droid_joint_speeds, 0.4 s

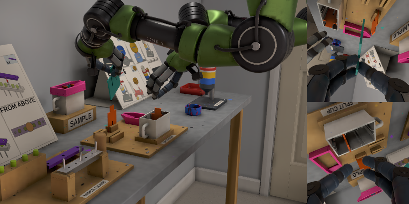R joints -41 -4 102 -35 -97 -36, 461 -2 137, 52 24 -82, 4 95 30, 15, tips 0 -17 145, 12 16 147, -12 16 147. L joints 5 -3 105 35 -56 -156, 538 106 212, 14 -75 -64, 96 27 -10, 0, tips 0 6 144, 12 -7 146, -12 -7 146. Torso joints 815. Camera -154 1020 435, 50 -82 -26, -85 -53 1

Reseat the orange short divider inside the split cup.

[-0.15, 0.10, -0.29, -0.32, -0.06, -0.14, 0.87, 0.000, 0.000, 0.000, 0.000, 0.000, 0.000, 0.000, 0.000, 0.000, 0.00, 0.00, 0.01, 0.00, 0.00, 0.00, 1.00, 0.000, 0.003, 0.003, 0.000, 0.000, 0.000, 0.000, 0.000, -0.003, 0.000]
